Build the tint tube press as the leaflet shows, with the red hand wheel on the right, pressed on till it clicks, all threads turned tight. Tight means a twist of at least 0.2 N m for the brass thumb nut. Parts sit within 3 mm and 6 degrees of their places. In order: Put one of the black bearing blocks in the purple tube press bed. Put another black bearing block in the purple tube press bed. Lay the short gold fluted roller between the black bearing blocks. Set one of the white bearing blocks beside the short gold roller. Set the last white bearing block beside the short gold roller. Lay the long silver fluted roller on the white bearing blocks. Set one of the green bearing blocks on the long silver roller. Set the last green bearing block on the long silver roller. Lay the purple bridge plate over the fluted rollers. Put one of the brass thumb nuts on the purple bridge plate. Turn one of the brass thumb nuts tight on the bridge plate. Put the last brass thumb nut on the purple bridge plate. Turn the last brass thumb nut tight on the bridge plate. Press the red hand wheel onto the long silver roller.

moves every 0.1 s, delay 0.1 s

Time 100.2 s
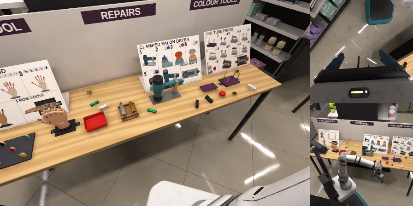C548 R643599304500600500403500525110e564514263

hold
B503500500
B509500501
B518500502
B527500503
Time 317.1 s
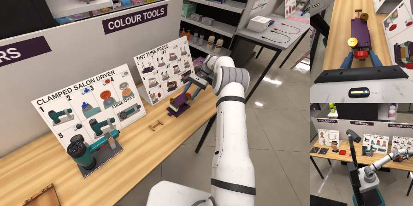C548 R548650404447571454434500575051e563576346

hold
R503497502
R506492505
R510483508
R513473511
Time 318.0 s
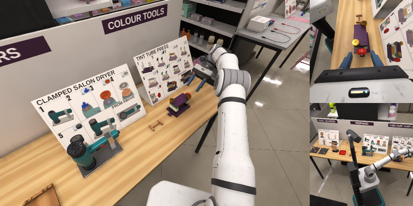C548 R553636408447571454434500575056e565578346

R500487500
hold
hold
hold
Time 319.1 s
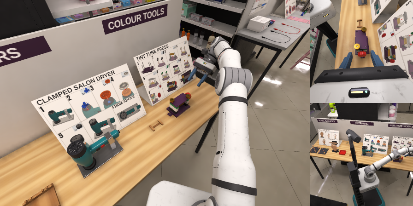C548 R553628408447571454434500575056e565576345

done
